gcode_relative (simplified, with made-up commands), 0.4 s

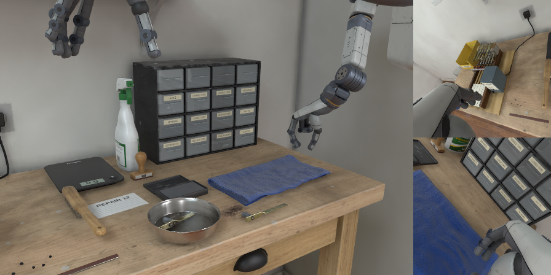R 221 -351 91, 0 1 -100, 91 -42 -1, 24, tips 15 28 124, 23 67 125, 7 67 125, -9 40 65, -22 39 59. L 511 242 384, 0 0 -100, -100 0 0, 96, tips 15 12 123, 21 -106 124, 4 -106 125, -13 -107 122, -28 -104 102. Camera 280 721 414, 20 -94 -28, -98 -21 1

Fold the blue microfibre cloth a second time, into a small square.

T1 G91 G1 X5.0 Y1.6 Z-0.7 A0.0 B0.0 C-0.5 S23.7
T1 M100 (thumb) -0.2 2.0 0.0
T1 M100 (index) 0.0 -2.0 0.0
T1 M100 (middle) 0.0 -2.5 0.0
T1 M100 (ring) 0.0 0.7 1.4
